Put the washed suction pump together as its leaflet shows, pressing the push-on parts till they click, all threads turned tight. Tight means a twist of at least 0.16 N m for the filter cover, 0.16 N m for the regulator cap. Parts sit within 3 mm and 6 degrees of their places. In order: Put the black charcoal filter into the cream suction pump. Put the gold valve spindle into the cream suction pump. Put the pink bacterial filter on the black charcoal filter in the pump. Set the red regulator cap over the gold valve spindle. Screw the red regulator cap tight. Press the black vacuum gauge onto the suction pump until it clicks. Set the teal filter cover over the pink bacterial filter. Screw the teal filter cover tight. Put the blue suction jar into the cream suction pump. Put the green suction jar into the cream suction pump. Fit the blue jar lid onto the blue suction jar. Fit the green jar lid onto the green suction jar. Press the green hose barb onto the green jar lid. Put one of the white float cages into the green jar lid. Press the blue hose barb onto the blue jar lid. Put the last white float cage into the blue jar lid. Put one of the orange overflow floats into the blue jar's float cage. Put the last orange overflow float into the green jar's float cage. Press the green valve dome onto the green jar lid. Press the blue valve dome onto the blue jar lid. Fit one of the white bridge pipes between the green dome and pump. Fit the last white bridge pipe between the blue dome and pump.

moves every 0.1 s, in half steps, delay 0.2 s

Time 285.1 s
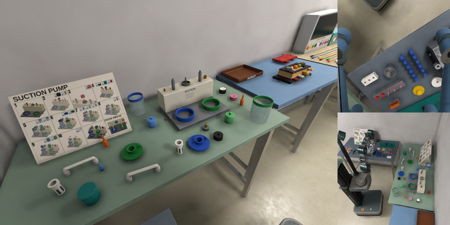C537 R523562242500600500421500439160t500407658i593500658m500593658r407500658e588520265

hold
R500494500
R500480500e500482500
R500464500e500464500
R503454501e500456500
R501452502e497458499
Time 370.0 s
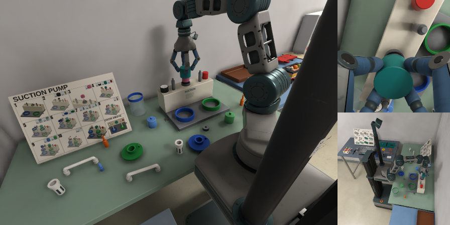C537 R518582452500600500506500400051t500465656i534500657m500535657r464500657e562512395

R500542500
R499526498
hold
Ri479499492r521499492
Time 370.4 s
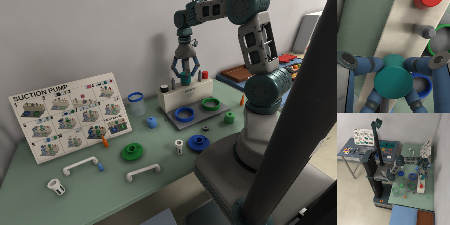C537 R518591452500600500506500400051t500465656i534500657m500535657r464500657e562513396

R500500500
R500500500500502500500
R500500500500514500500i479499492r521499492
R500500500500534500500i479499492r521499492
R500500500500570500500i479499492r521499491
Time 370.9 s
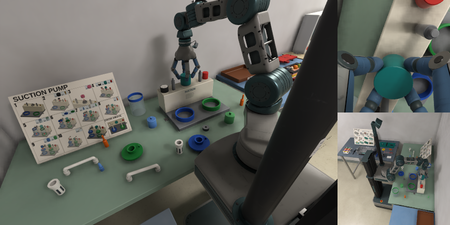C537 R518591452500600500504500400051t500465657i534500657m500535657r464500657e562513396

R500500500500600500500i479499492r521499491
R500500500500612500500i479499492r521499492
R500500500500616500500i480499492r521499492
R501500502500616500500i480499492r521499492
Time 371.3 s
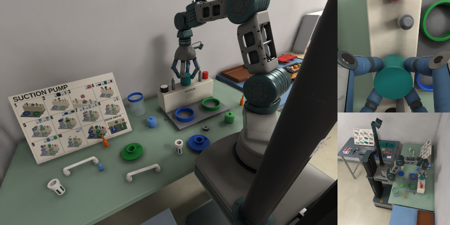C537 R518591452500600500449500414051t500465656i534500657m500535657r464500657e561512395

R501500502499616498500i479499492r521499492e499500503
R501500502499616498500i479499492r521499492
R501500502500616500500i479499492r521499492
R501500502500616500500i479498492r521499492
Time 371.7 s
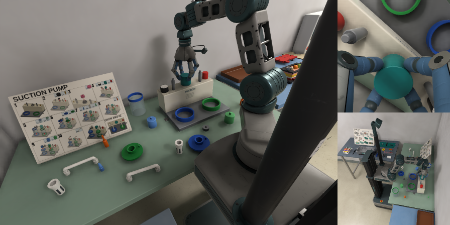C537 R518591451500600500401500484051t500465656i534500657m500535657r464500657e560512395

R501500502500614500500i479498492r521498492
R503500501500616500500i479498492r521498492
R503500501500616500500i479498492r521498492
R503500501500616500500i479498492r521498492
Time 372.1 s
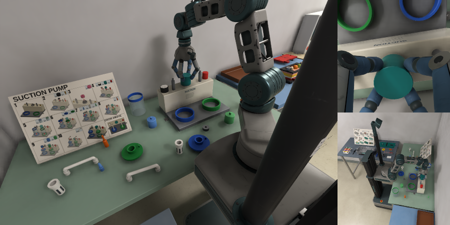C537 R517591451500600500431500573051t500465656i534500657m500535657r464500657e559511394

R503500501500616500500i479498492r521498492
R503500501500616500500i479498492r521498492e497500499
R503500501500616500500i479498492r521498492
R504500501500616500500i479498492r521498492
